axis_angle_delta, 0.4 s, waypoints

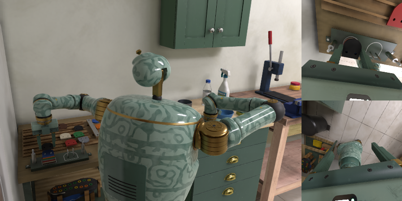R 432 -129 936, 0 0 -100, 0 -100 0, 110. L -44 497 947, 0 1 -100, 81 -58 0, 49. Base. Camera -772 -454 1564, 83 46 -33, 49 -87 2

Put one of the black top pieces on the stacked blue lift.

right position: 0.0 0.0 0.0
left position: -1.3 -1.5 -0.6; rotation: -0.45 0.69 0.56 0.9; gripper: 4.7
base: 0.0 0.0 0.0
